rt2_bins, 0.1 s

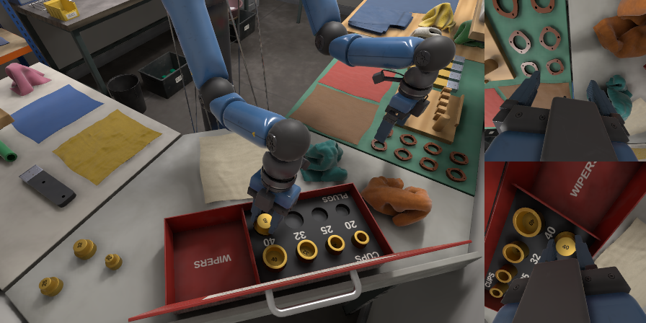R 599 -362 81, 6 -25 -97, -97 -24 0, 38. L 630 100 105, 0 0 -100, 0 -100 0, 94. Base. Camera 782 -570 625, -50 40 -77, 64 77 -2

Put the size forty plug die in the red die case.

0 128 128 128 128 128 128 124 128 128 128 128 128 128 0 128 128 128
